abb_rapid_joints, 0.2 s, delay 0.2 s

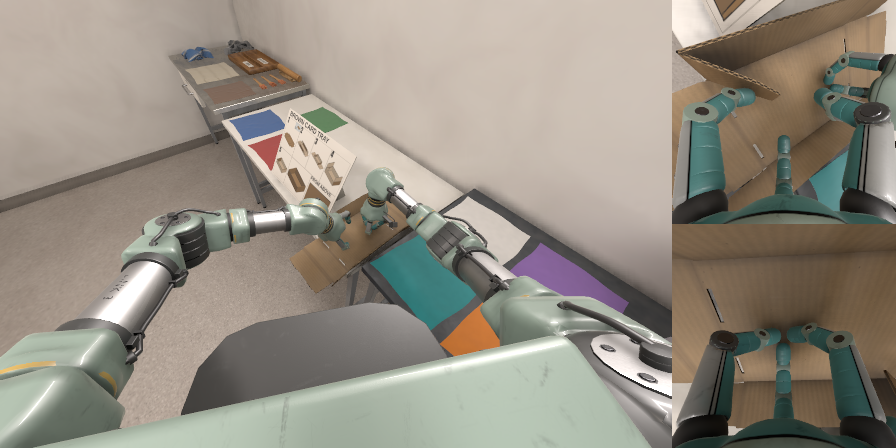R joints 47 19 -43 58 76 -107 -30, 582 -234 812, 1 0 -100, 6 100 0, 10, tips 0 -13 141, 12 6 142, -12 6 142. L joints 67 8 -100 80 64 -55 -128, 545 -110 864, 34 -40 -85, 55 -65 53, 75, tips 0 46 147, 39 -22 146, -40 -23 147. Torso joints 472. Base. Head -10 52. Camera 96 -13 1501, 61 -11 -79, -17 -98 0
T_ROB_R: MoveAbsJ [47.3,19.5,-43.0,58.1,76.0,-107.4,-30.4], vmax, fine, tool0;
T_ROB_R: g_MoveTo 10.4;
T_ROB_R: Set_thumb [0.0,-12.8,141.2];
T_ROB_R: Set_index [12.1,5.8,141.6];
T_ROB_R: Set_middle [-12.0,5.9,141.8];
T_ROB_L: MoveAbsJ [67.1,7.7,-99.6,79.8,64.3,-55.0,-128.5], vmax, fine, tool0;
T_ROB_L: g_MoveTo 75.3;
T_ROB_L: Set_thumb [0.0,46.1,146.6];
T_ROB_L: Set_index [38.9,-22.1,146.5];
T_ROB_L: Set_middle [-39.9,-23.1,146.8];
Set_torso [472.1];
Set_base [0.0,0.0,0.0];
Set_head [-10.0,52.0];

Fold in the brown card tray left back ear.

T_ROB_R: MoveAbsJ [46.7,18.9,-43.3,55.9,74.9,-105.2,-32.3], vmax, fine, tool0;
T_ROB_R: g_MoveTo 27.3;
T_ROB_R: Set_thumb [0.0,-22.3,146.1];
T_ROB_R: Set_index [18.9,10.4,145.6];
T_ROB_R: Set_middle [-17.7,10.0,145.5];
T_ROB_L: MoveAbsJ [67.1,7.4,-99.6,78.7,64.8,-54.4,-129.5], vmax, fine, tool0;
T_ROB_L: g_MoveTo 76.8;
T_ROB_L: Set_index [40.9,-22.1,146.5];
T_ROB_L: Set_middle [-39.8,-23.2,146.5];
Set_base [-0.1,-0.1,0.0];
